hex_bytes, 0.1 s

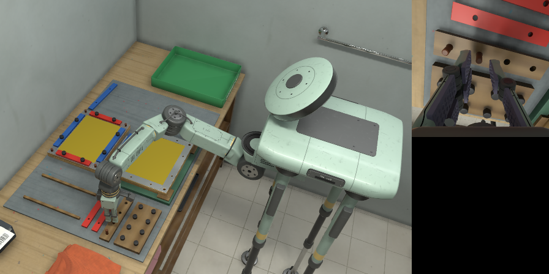R -216 1377 883, 0 100 0, 9 0 100, 24. Base. Camera 1457, 7 72 69, 100 -10 0

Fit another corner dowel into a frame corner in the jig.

80780A865800800800CCA800800800
